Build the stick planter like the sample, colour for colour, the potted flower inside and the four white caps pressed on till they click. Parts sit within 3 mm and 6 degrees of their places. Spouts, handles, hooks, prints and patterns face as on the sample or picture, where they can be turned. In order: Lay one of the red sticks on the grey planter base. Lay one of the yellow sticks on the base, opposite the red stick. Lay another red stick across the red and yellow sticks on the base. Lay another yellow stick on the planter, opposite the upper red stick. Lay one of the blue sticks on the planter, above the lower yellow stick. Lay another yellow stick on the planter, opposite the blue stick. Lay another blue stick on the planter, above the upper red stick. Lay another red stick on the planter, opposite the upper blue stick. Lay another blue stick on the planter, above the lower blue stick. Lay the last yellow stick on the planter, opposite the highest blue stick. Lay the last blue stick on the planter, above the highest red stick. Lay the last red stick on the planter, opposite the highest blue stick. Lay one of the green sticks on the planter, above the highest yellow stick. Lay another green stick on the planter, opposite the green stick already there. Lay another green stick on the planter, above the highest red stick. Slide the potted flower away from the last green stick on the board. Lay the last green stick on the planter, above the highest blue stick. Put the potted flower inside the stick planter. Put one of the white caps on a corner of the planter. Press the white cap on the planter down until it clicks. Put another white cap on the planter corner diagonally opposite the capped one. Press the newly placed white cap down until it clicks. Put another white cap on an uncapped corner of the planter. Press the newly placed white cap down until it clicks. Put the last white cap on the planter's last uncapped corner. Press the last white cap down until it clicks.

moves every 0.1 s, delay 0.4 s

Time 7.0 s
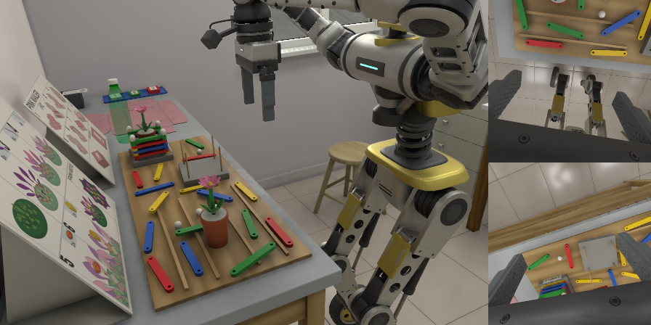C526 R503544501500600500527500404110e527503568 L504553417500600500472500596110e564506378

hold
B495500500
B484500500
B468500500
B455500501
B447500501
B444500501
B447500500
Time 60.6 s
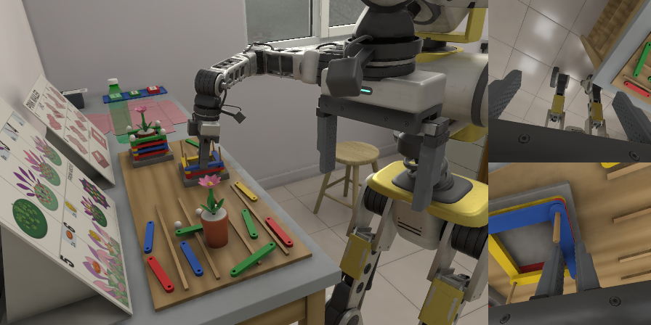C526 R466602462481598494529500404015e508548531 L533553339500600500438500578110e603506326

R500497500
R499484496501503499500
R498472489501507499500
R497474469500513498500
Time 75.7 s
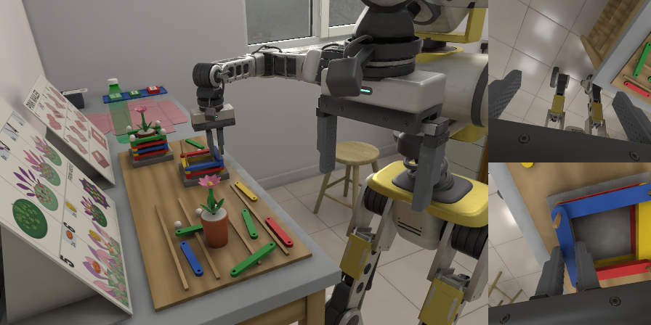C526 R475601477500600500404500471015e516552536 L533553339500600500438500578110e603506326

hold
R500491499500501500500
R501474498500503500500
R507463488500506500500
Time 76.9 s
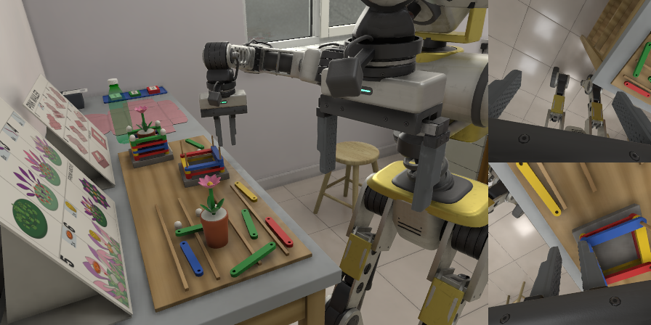C526 R486588457499600500400499493022e505546528 L533553339500600500438500578110e603506326

R520527467499509500500e482499457
R512521480499505499500
R505510491
R500502498499501500500
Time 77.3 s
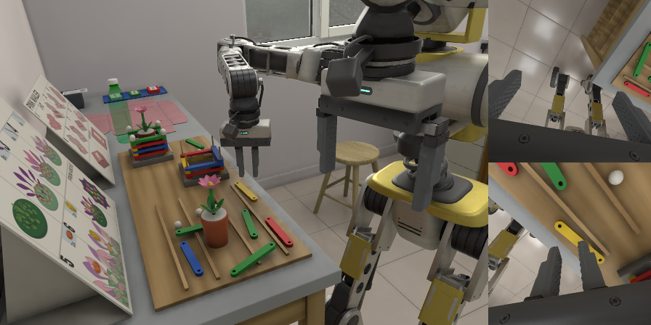C526 R498600435499600501401499515022e490540509 L533553339500600500438500578110e603506326

hold
hold
R500509500500500500500
R499516500
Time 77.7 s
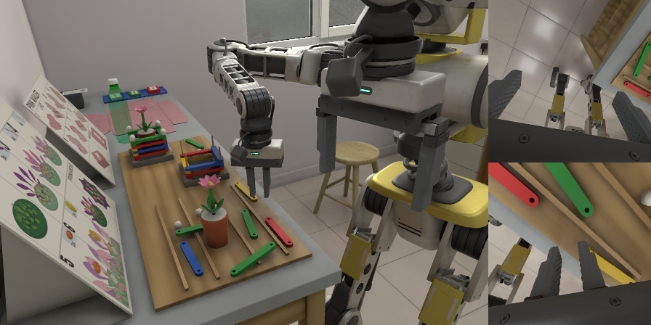C526 R502607428500600500402500522022e484539497 L533553339500600500438500578110e603507326

R499516500
R500511500
R501506501500501500500
R501502502
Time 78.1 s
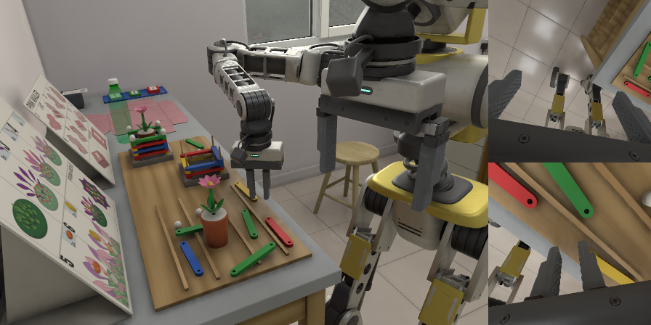C526 R502609428500600500402500522022e484540497 L533553339500600500438500578110e603507326

R501500503
R502500504
R503500505
R504500504
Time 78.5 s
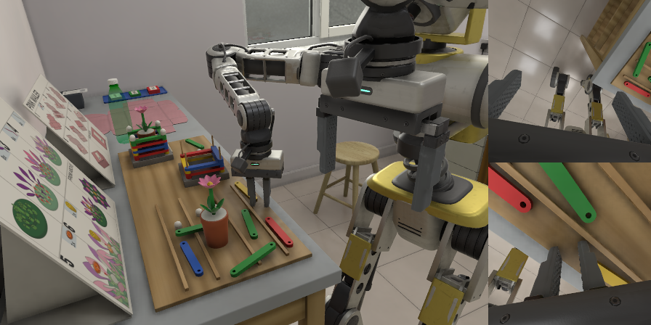C526 R502613428500600500403500523022e484542496 L533553339500600500438500578110e603507326

R502499503
R501497501
R500492500
R499488500500498500500
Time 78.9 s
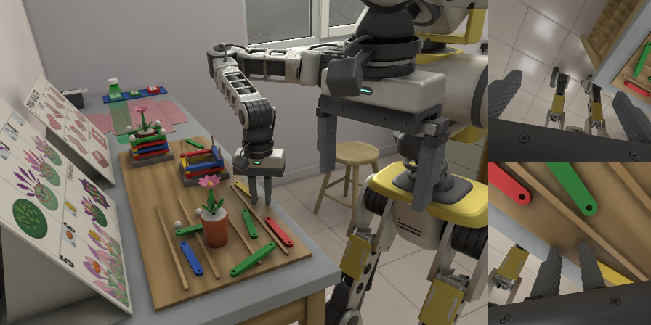C526 R503613430500600500403500523022e484542498 L533553339500600500438500578110e603507326

R496489505500490500500
R494493510500482500500
R493496512500476500500
R493497511500472500500
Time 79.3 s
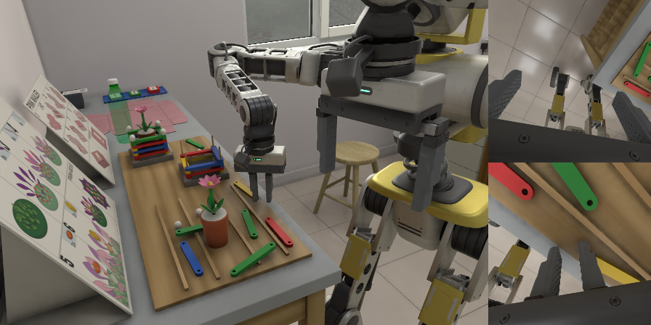C526 R504611430500600500403500523022e485542498 L533553339500600500438500578110e603507326

R493497510500470500500e506498514
R494497510500469500500
R493497511500470500500
R493498511500473500500
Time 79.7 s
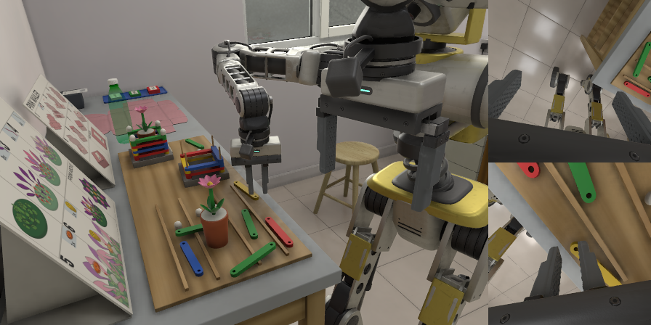C526 R501608434500600500400500494022e487542504 L533553339500600500438500578110e603507326

R495498506500484500500
R499499502501494500500
hold
hold
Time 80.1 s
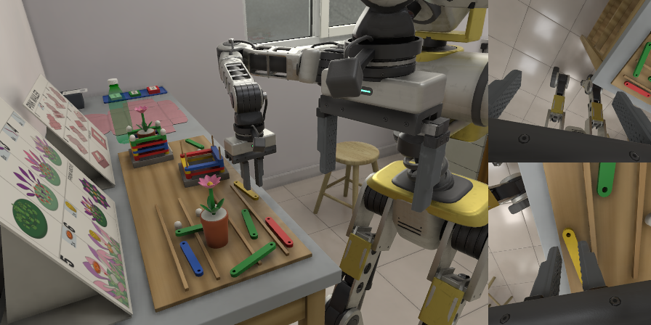C526 R498607439500600500413500451022e490542510 L533553339500600500438500578110e603506326

R499509500500503500500
R499517500500505500500
R499518501
R500513500
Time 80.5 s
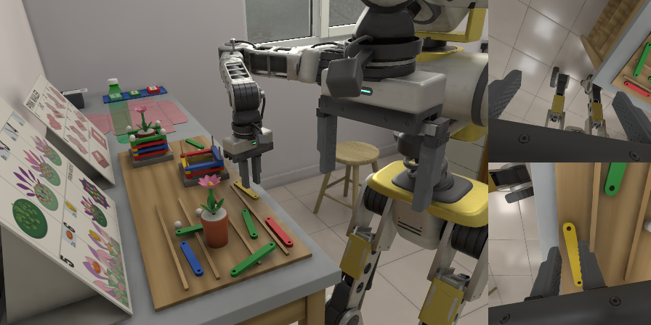C526 R498606440500600500418500443022e491542511 L533553339500600500438500578110e603506326

R500507500
hold
hold
hold
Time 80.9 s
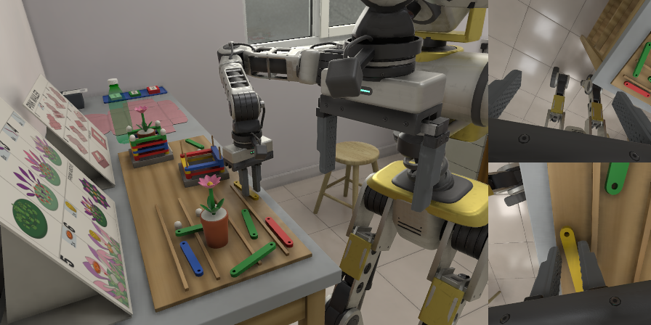C526 R497612440500600501415501447022e491544511 L533553339500600500438500578110e603506326

R500500500500500500489
hold
hold
hold
R500497500
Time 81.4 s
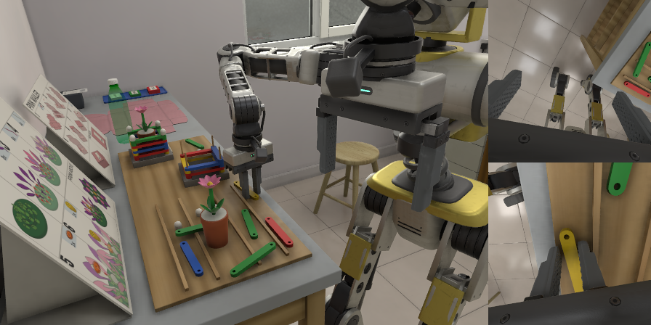C526 R497614440500600500415500447019e491544510 L533553339500600500438500578110e603506326

R500494500
R498480501499502500500
R496460502500504500500
R488448507500506500500
R475448515500508500500
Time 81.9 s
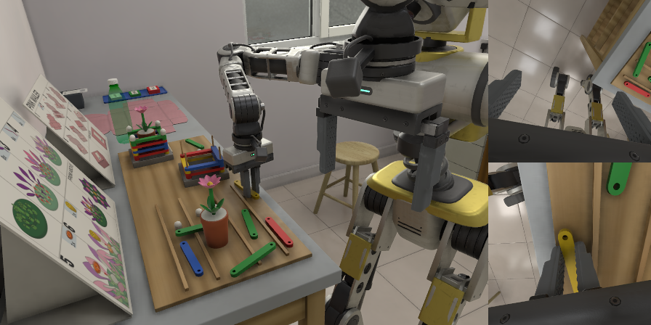C526 R497613440500600500415500447015e491544510 L533553339500600500438500578110e603506326

R462459523500510500500
R452476529501511500500
R446490532501510500500
R443498534501509500500
